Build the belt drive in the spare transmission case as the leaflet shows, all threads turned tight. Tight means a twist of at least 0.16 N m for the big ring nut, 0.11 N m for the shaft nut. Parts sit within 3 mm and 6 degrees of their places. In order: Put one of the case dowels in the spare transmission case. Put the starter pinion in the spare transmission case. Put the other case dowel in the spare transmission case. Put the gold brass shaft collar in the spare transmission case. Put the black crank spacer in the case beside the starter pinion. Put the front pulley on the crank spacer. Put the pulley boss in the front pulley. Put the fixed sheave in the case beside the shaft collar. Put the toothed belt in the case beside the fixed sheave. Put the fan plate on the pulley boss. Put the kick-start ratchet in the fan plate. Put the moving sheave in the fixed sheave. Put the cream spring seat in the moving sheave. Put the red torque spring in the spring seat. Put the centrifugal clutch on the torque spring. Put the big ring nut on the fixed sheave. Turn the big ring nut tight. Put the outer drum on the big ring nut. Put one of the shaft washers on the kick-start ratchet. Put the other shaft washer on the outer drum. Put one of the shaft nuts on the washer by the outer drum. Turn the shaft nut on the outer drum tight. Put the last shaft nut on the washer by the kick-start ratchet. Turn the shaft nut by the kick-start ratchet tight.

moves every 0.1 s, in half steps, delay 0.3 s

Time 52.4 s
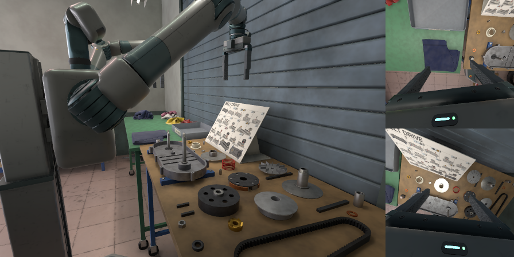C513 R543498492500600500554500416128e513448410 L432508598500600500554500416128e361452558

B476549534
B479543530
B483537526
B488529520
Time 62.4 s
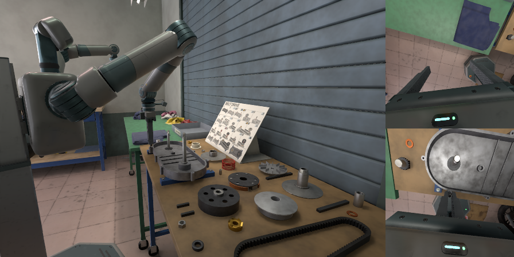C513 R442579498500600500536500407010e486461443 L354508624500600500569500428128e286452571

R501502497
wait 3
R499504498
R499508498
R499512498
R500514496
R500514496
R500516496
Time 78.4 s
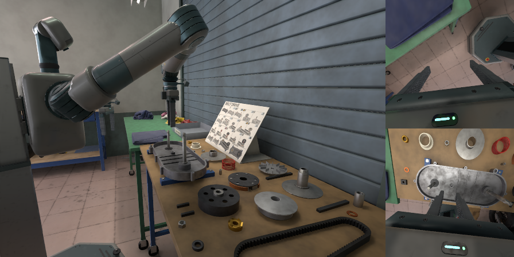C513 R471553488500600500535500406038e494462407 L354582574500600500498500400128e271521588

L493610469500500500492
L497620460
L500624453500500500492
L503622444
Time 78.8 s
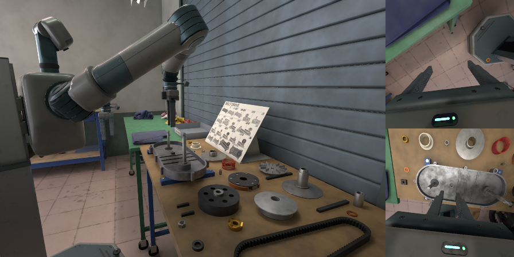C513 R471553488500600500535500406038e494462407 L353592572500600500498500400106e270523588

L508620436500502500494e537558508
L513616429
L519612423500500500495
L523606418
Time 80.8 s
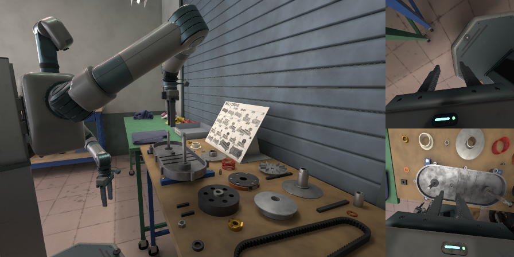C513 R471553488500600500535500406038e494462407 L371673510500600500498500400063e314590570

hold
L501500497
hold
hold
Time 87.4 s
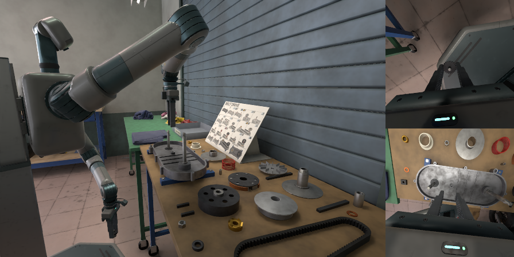C513 R471553488500600500535500406038e494462407 L386707486500600500498500400040e332609545

L455394579e443426587
L456394581e441422583
L457394583e439416580
L458396584e438410575
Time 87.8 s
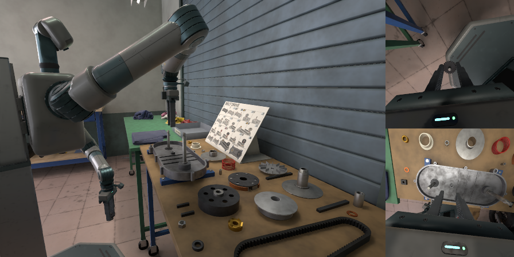C513 R471553488500600500535500406038e494462407 L377687500500600500498500400040e323599561

L461396585e436404572
L462398587e433398567
L463398588e429394560
L465398589e426390552
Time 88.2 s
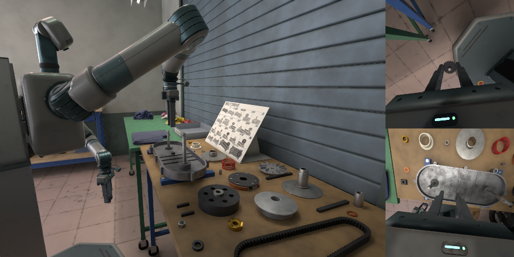C513 R471553488500600500535500406038e494462407 L370669515500600500498500400040e312586574

L466398591e424386544
L468400590e421386536
L469400591e418386527
L473396589e422390517
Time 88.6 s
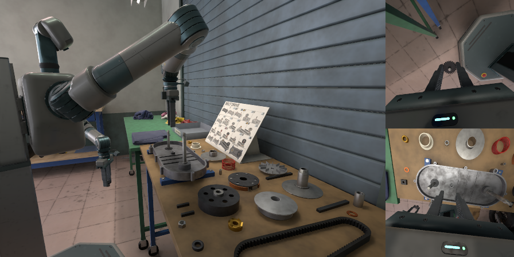C513 R471553488500600500535500406038e494462407 L364653529500600500498500400040e301569584

L479392585e426396510
L491388578499500498500e437406504
L503384571494500494500e435412497
L518382557481500481500e424414483
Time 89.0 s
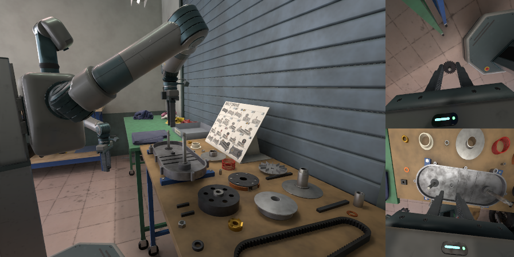C513 R471553488500600500535500406038e494462407 L359636545500600500498500400040e288550589

L532380544469498468500
L548376532460496457500
R499498498501500502500 L561372524455496453500
R494486513507504512500 L572368515454496451500
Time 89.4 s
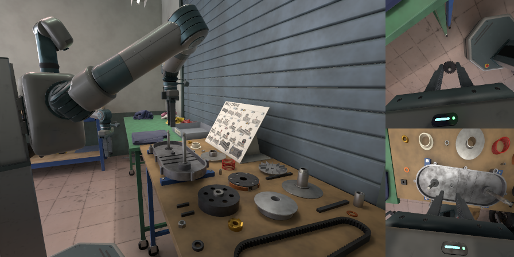C513 R471553488500600500535500406038e494462407 L357617558502600497498497400040e276534589

R489474528515506524500 L580368508454496451500
R486464539522508531500 L588370498454496451500
R484458543525510537500 L591374491454496451500
R483454545525510537500 L597380483455496453500
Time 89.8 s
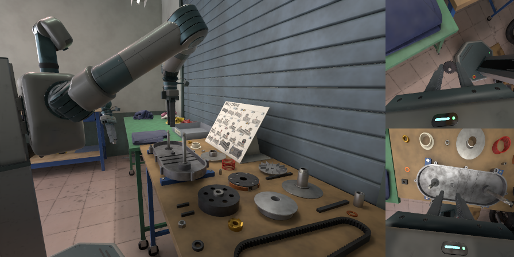C513 R471552489498600501535502406038e495462406 L367593565529591471495471404040e263524584

R482454546523510538500e518536503 L602384475457496453500
R482454546523510538500e516534507 L607392465460498457500
R483454545523510538500e517536508 L612398457461498458500e564532531
R483452545524510539500e518540510 L615406451462498460500e572540533
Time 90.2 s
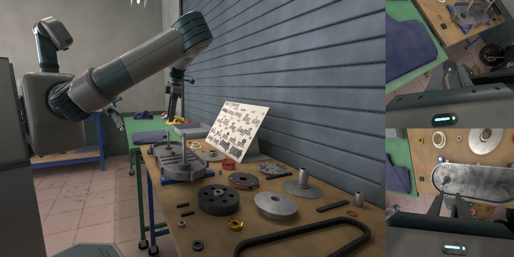C513 R468545497479597514528520406038e498469401 L382571564553568449485449415040e262523583

R484450547526510538500 L617410445463496462500e580550531
R486450546526510538500 L617416442463496462500e589570527
R485448544525510537500 L617416442463498462500e599602519
R485448544523510538500 L615416443463498462500e613628508
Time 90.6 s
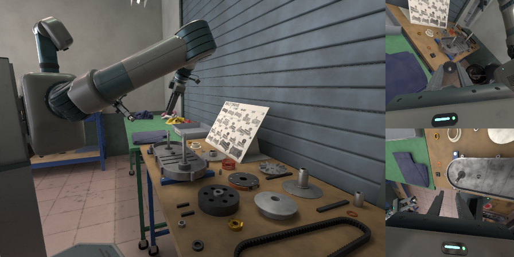C513 R465537505459587528516537409038e501475398 L401553558567540437472435429040e272527588

R486448546523510538500 L614416445463498462500e624652492
R486448546524510539500 L612416446461496463500e636666473
R487448543524510539503 L607420449463496462500e645670454
R488450542525510537500 L592430455469496468500e638654442
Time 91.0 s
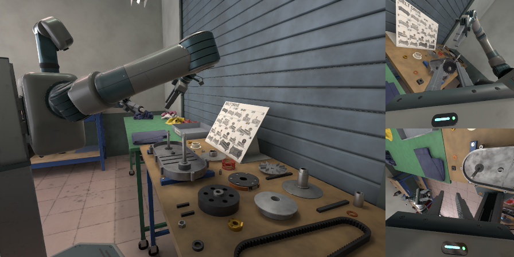C513 R463528514444571543501552414038e503482397 L422539549573510432457429444040e288541592

R490452537523510533500 L574442464474498473500e617622442
R492460529517508527500 L550458474481498481500
R494470520513506520500 L533472482487498487500
R496480512508504514500 L518482487493498493500
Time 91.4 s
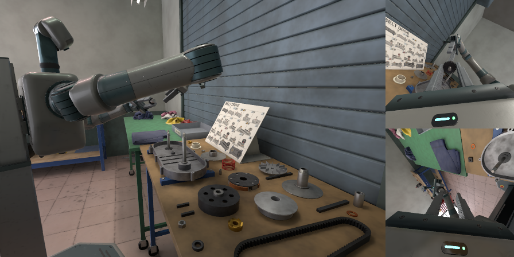C513 R460520522433550554483561423041e506490397 L440525541573480435443430458040e311567587

R497488507505504509500 L513490490495500496500
R498494501503502505500
hold
hold
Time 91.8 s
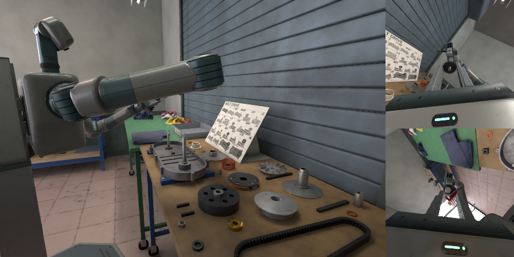C513 R459514527429536561472564429041e507495398 L447519538571467438437431464040e323577581

hold
hold
L500498496
hold
L499496494
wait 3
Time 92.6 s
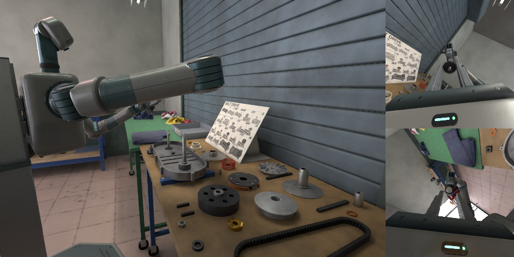C513 R459513527429534562470564430041e507496398 L448519537571466438436431465040e324577581

R486506508500500500497
R473512521
R460516531
R457518533
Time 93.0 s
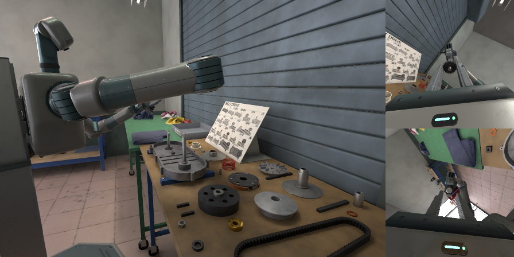C513 R459513528429534562470564430040e507496398 L448518537571466438436431465040e324577581

R459518529
R466516525 L501500495
R474512518e499498548
R481508511e499498540
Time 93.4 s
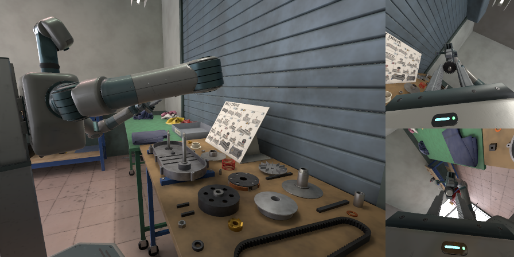C513 R453516533429534562470564430038e507496403 L448518537571466438436431465040e324577581

R487506506e499498536
R492504502
hold
hold
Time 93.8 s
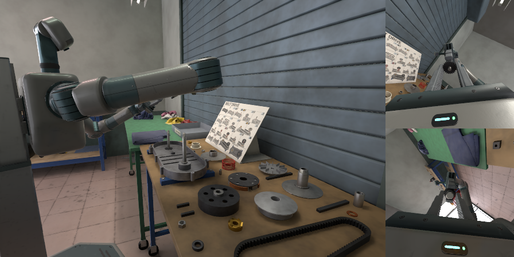C513 R449518537429534562470564430038e507496408 L448518537571466438436432465040e324577581

hold
R500500496502500499462
hold
hold
R501500497500500500500
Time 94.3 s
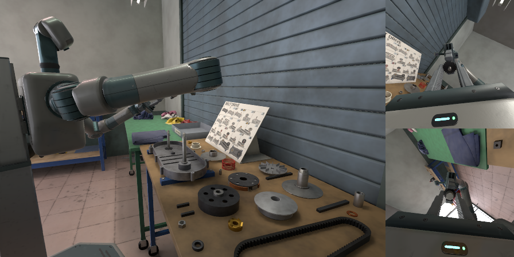C513 R448518538429534562470564430038e507495409 L448518537571466438436431465040e324577581

hold
hold
hold
L500500496500500500516
hold
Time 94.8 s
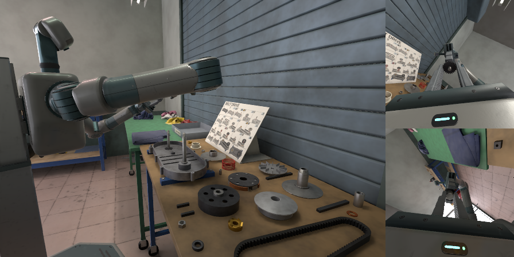C513 R448518538429534562470565430023e507496409 L448518537571466438436431465040e324577581

hold
hold
hold
hold
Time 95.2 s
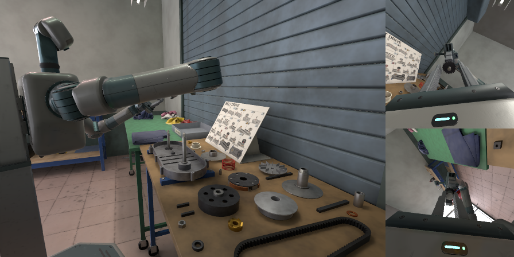C513 R448518538429534562470564430023e507496409 L448518537571466438436431465056e324577581

hold
L480508513
R503498493 L458518531e464532480
R518492480 L432530553504500502500e440530478
R534488460499500498500 L418534562508500505500e423512489
R543504441490500487500 L421532555519502516500e415462519
R542532430478500476500 L430526543531504528500e419418545
